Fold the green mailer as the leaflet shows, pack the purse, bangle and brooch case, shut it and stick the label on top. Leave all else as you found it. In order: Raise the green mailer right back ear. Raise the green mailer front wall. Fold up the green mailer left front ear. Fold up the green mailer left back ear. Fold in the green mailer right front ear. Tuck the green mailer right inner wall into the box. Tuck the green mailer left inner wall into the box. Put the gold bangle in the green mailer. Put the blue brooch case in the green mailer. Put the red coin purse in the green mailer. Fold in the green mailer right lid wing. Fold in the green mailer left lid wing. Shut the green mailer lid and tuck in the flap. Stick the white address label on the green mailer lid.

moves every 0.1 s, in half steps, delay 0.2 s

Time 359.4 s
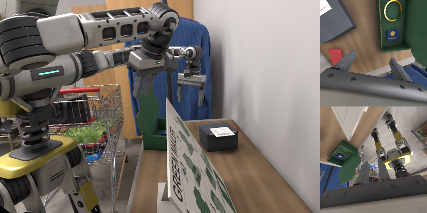C515 R482534412466588533431500427024e437495361 L528566498490599499415492553090e475509541

L548504502494444486500
L548506502491444486505
L548508502490446487500
L548510502490446487505
L547512501488446489500
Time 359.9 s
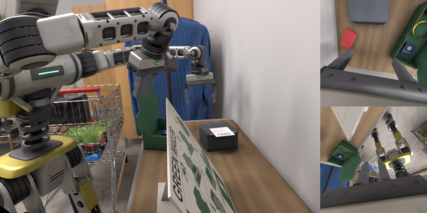C515 R482534412466588533431500427024e437495361 L541567499505600493400505504105e476509539

L545516502487446490500
L545520502484446490500
L542522502483448489500
L541524501481448490500e507504493
L538524501480448492500e507504493
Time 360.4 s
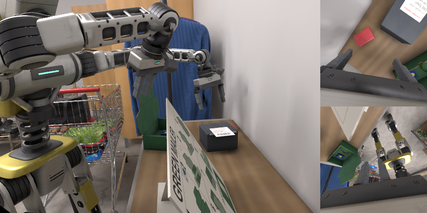C515 R482534412466588533431500427024e437495361 L554571499519597488412512454110e478510537

L537528499477448492500e506508494
L534530502477450492500
L527524501481460493500
L518518501487472496500
L510508498493484499500
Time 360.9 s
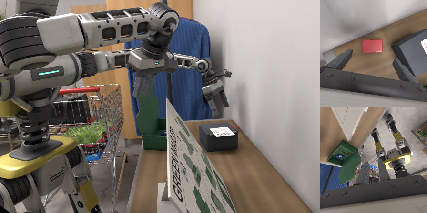C515 R482534412466588533431500427024e437495361 L564578499534593483444505417110e480513535

L503502500
hold
hold
hold
L510534493500492500500
L520566485499486499500
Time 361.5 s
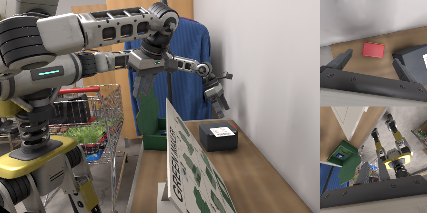C515 R482534412466588533431500427024e437495361 L566580499538591482456500410110e480514535

L520578485500490500500
L517568491
L510548496
L507530498
L504516499
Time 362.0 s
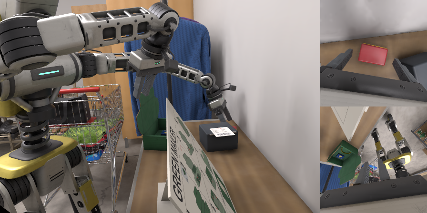C515 R482534412466588533431500427024e437495361 L570595497539591484463500407110e485519527

L503508497
hold
hold
L499500501500500500468
hold
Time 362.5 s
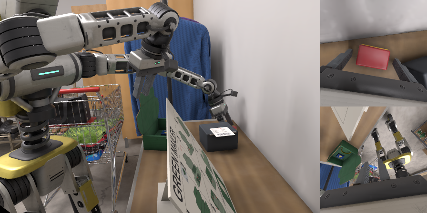C515 R482534412466588533431500427024e437495361 L571599496539591484462500407110e486522525

hold
hold
hold
hold
L496482501500500500495
L492460503
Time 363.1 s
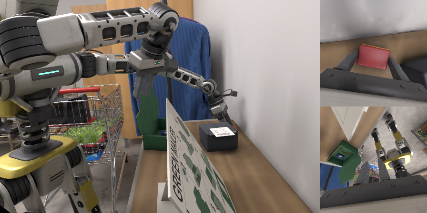C515 R482534412466588533431500427024e437495361 L571599496539591484462500407082e486522525

L486436506
L482424507501502501500
L476432502510520504500
L472450495519538507500
L470460491521548507500e497476503
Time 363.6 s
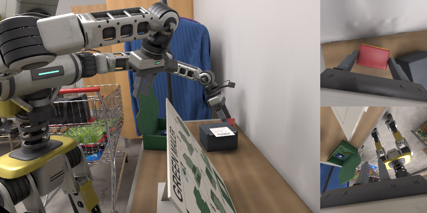C515 R482534412466588533431500427024e437495361 L568587497539591484462500408082e483516531

L469462492521550507500
L467462491521550509500
L464466491520550511500
L463468487517550511500
L460470489516550510500
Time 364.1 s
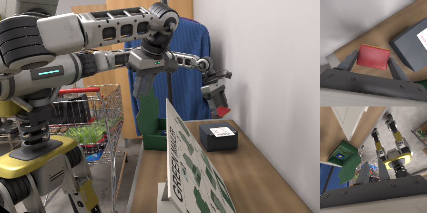C515 R482534412466588533431500427024e437495361 L560576496527595488428512432082e481510533

L459470488513552510500
L457474489514552511500
L457478487512552511500
L453480485510552513500
L452482487509552514500
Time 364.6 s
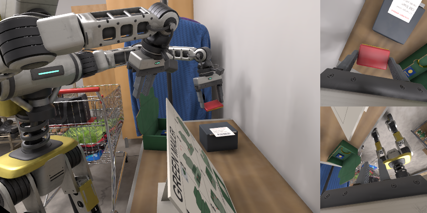C515 R482534412466588533431500427024e437495361 L550567493513599493404511475082e480508534

L452486487507552513500
L452492484506552514500e497488500
L450496485503552514500
L450498485503552514500
L450500485502552516500
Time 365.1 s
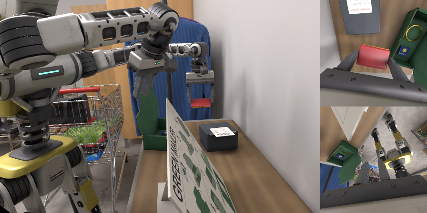C515 R482534412466588533431500427024e437495361 L537563489499600497403500524082e480506534

L449504484500552517500
L449506484499552516500
L450508485496550516500
L452510487495550517500
L452512487495550517500
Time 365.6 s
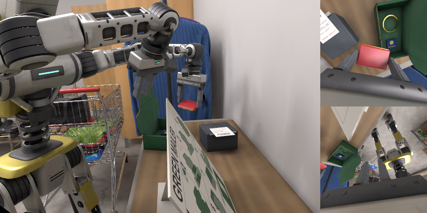C515 R482534412466588533431500427024e437495361 L523564485485599502426487566082e480506534

L453514485493552519500
L453518485490550519500
L454522487490550519500
L456524488488550519500e507502490
L459526488486548520500
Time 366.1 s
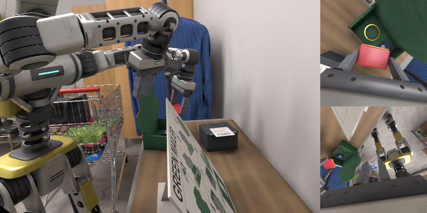C515 R482534412466588533431500427024e437495361 L510567481471596506467484593082e481508534

L460528487486548520500
L462528488485546519500
L470524491486538514500
L480518495489526512500
L489510497495514509500
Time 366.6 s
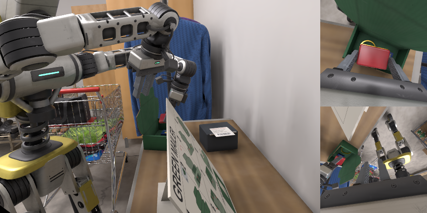C515 R482534412466588533431500427024e437495361 L499575478458590511514494599082e483510531

hold
hold
hold
L492522503
L485544505
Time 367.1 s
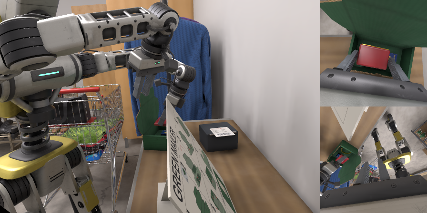C515 R482534412466588533431500427024e437495361 L496577478454588512526500596082e484511530

L487558504
L496560501
L500554500
L500544500
L500530500
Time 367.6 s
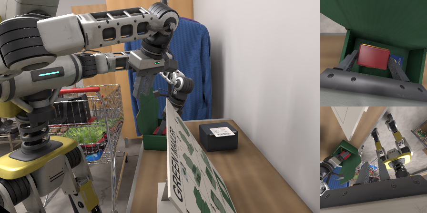C515 R482534412466588533431500427024e437495361 L494590478454588512526500597082e484515530

L500520500500500497510e505498491
L500510500501500499507e504498493
L500504500500500500500e500498500
hold
hold
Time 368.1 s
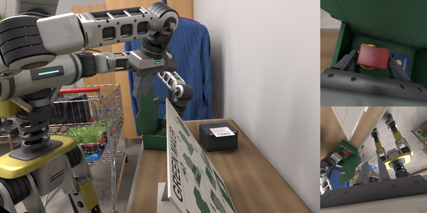C515 R482534412466588533431500427024e437495361 L494596478455588513526499597089e485517528

hold
L500474500
L500446500
L500426500
L501416499499500499500
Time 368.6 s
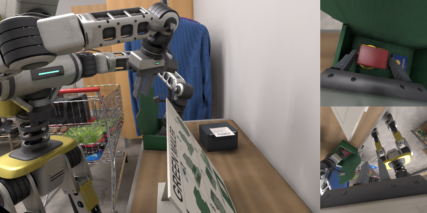C515 R482534412466588533431500427024e437495361 L494592478455588512526500597089e485516528

L515408490497500489500
L528402482495500479500
L536398480492500473500e492462506
L539398479494500472500
L542400479494500472500
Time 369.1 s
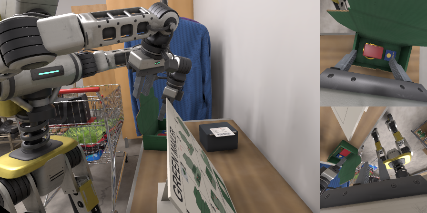C515 R482534412466588533431500427024e437495361 L498568476465593510526500597089e482510532

L546402478492500473500
L551402479492500473500
L552406481492500473500
L544424484494500477500
L532446487497500483500e501474487
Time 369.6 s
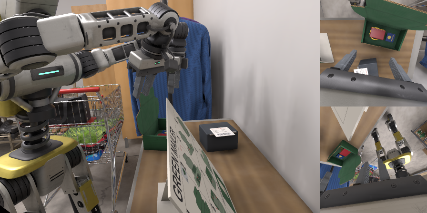C515 R482534412466588533431500427024e437495361 L510541470490599503526500597089e481501531

L518472495498500490500
hold
hold
hold
L499500499
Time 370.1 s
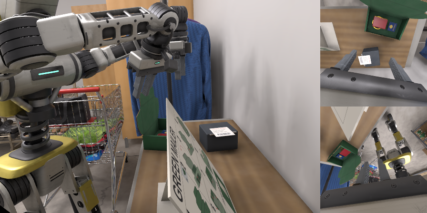C515 R482534412466588533431500427024e437495361 L516532468500600500526500597089e481496529

hold
B500500503
B500500512
B500500526
R500500503 L500500503 B500500540
B500500552
R500500503 L500500503 B499500561
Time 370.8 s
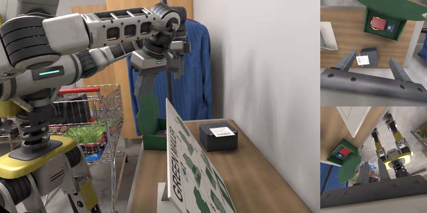C515 R483534415465588532434500425024e440495363 L515532473500600500523500597089e478496532

L500500503 B499500568
B499500573
B500500576
B500500575
B500500571
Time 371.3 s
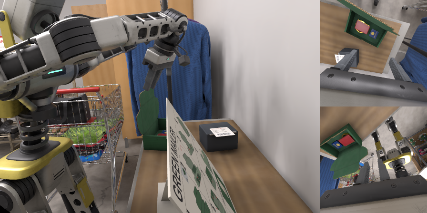C515 R487534439458588522453500412024e458495378 L505532502500600500500500600089e455496552

R500500500 B500500565
B500500557
B499500546
B499500534
L500500497 B500500520
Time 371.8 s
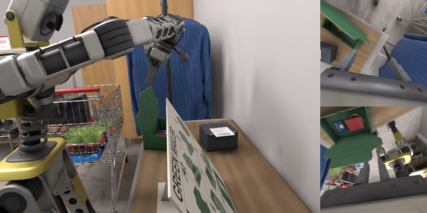C515 R485534465454588511477500403024e472495399 L486532531500600500474500597089e426496566

R500500497
R503500497 L503502497
L503500497
hold
hold
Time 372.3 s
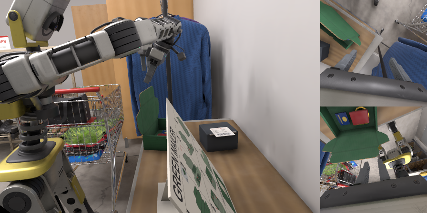C515 R484534471453588508483500401024e475495404 L480532537500600500468500595089e418496568

hold
hold
R528492468511484491505 L500528492494480503484
R551482435519468483510 L500556486487460504468
R555468417524460478500 L501568482486452506500
R539456416524458478505e496478421 L501566482487452507484
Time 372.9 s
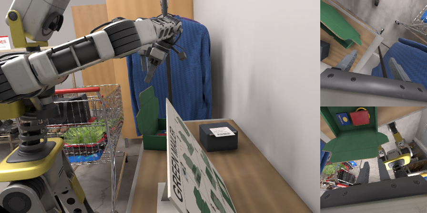C515 R486533469455589509488503401029e475495402 L480534536499600499463501593073e418496568

R515450418522458477500e490474412 L500566483487454507500
R492456425519458477504e486480411 L500566483487454510483
R454486461517458477500 L500566483487454510500
R425518500517458477505 L501566484489452512497
R416542524514458477500 L500566486488452513500
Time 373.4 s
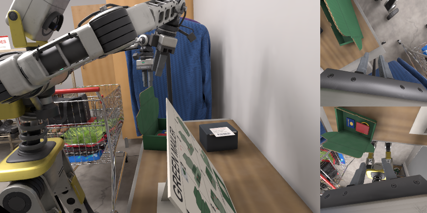C515 R493523448470595514528522407043e474490380 L480552531495599486427506568024e418503570

R421556530512458476505e500516480 L501564484488456513500
R437572525512456476500e503520489 L501554487492464511500
R451586516512456476500 L501538490495474509500
R469596506509456476500 L500518494496486504500
R483602497508456474500 L500506497499496501500
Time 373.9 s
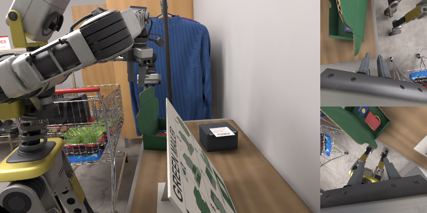C515 R474534452487598517567522429053e473494371 L480569527492596474405501532021e419509570

R497602492507458473500e502546480
R504598487505460474503e500544477
R508580489502466480500e498534482
R507558490503474486500 Le501492499
R506530494501486490500
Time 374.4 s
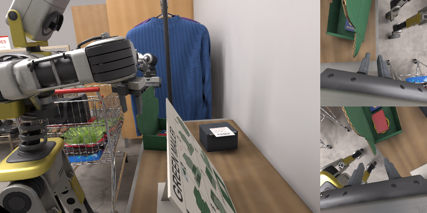C515 R470560451502598522592506462053e474506367 L481571527492596472404500526021e419509570

L500498500
hold
hold
R500500500
hold
